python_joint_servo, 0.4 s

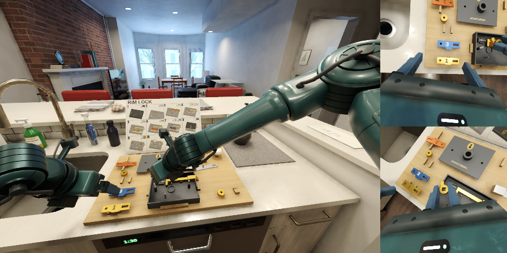R joints 125 14 -127 110 -113 29 73, 487 52 1026, 50 45 -74, 68 -73 1, 21. L joints 52 53 -37 135 -119 102 52, 424 213 1036, 51 -8 -85, -15 -99 1, 98. Torso joints 396. Base. Camera 121 -12 1358, 90 -11 -41, -13 -99 0
right.servo_j([2.185, 0.237, -2.215, 1.924, -1.974, 0.510, 1.274])
right.gripper.move(0.021)
left.servo_j([0.912, 0.933, -0.645, 2.357, -2.082, 1.780, 0.915])
left.gripper.move(0.098)
torso.move(0.396)
base.move(0.000, 0.000, 0.000)

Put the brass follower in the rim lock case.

right.servo_j([2.161, 0.232, -2.168, 1.987, -2.088, 0.774, 1.617])
right.gripper.move(0.000)
left.servo_j([0.910, 0.934, -0.646, 2.358, -2.084, 1.778, 0.915])
torso.move(0.397)
